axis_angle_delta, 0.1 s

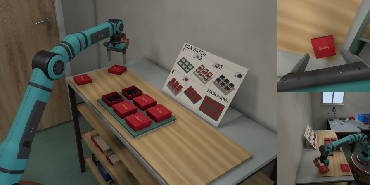R 763 613 87, 0 -1 -100, -67 74 0, 98. Camera 348 -932 780, 30 81 -50, 94 -34 0

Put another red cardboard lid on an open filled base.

position: 0.0 0.3 -0.6; rotation: 0.88 0.23 -0.42 0.2
